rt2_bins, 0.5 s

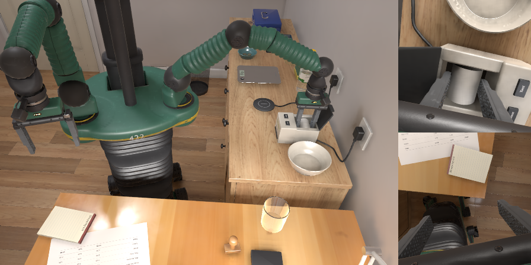R 390 -224 259, 0 0 -100, 0 -100 0, 110. L 302 666 64, 0 0 -100, -33 -94 0, 47. Base. Camera 1094 18 868, -72 19 -67, 25 97 0

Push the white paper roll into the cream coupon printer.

0 128 128 128 128 128 128 0 128 128 122 129 128 130 160 128 128 128
